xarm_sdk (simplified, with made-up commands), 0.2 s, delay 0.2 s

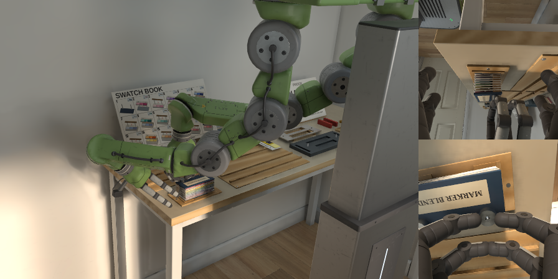R 451 212 51, 7 -1 -100, 11 99 0, 13, tips 18 -14 131, 18 15 130, -18 5 129, -18 -5 129. L 409 311 60, 2 -71 -70, 100 3 0, 126, tips 18 72 147, 18 -72 147, -18 -71 147, -18 71 147. Base. Camera -591 863 711, 74 -55 -39, -58 -82 4
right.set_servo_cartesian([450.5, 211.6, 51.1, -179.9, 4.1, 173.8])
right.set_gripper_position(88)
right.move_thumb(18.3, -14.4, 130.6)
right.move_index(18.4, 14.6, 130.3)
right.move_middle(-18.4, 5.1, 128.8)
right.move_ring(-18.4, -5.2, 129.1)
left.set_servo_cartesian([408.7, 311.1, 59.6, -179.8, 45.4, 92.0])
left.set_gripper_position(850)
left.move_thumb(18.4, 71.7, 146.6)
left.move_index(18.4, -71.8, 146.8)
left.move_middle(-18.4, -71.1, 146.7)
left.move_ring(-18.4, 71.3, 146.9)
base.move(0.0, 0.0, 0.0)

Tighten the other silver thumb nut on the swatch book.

right.set_servo_cartesian([450.5, 210.4, 50.1, -179.8, 4.0, 168.5])
right.set_gripper_position(0)
right.move_thumb(18.7, 1.1, 120.4)
right.move_index(19.4, -7.9, 115.8)
right.move_middle(-18.4, -14.8, 114.7)
right.move_ring(-18.4, 14.9, 114.0)
left.set_servo_cartesian([409.1, 311.3, 59.3, -179.8, 45.4, 92.0])
left.move_thumb(18.4, 71.7, 146.7)
left.move_index(18.4, -71.7, 146.9)
left.move_middle(-18.4, -70.8, 146.8)
left.move_ring(-18.4, 71.2, 147.0)
base.move(0.0, -0.1, 0.0)
